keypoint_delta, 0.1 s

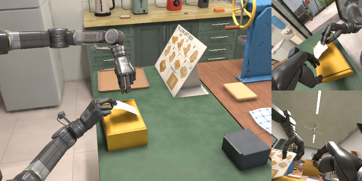R -106 535 851, 80 15 59, 28 -95 -13, 0, tips 14 41 123, 23 48 125, 9 52 125, -11 43 56, -22 42 51. L -72 534 972, 0 100 0, -39 0 92, 30, tips 15 -24 124, 24 -69 125, 6 -69 126, -10 -40 66, -21 -39 60. Base. Camera 688, -1 49 87, 100 3 0

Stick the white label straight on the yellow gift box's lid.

R498504500502503499504495497t505527488i495482490m497489494r500500500l500500500 L504502491497500504501500496t500500500i500500500r500499500l500500501 B500500500
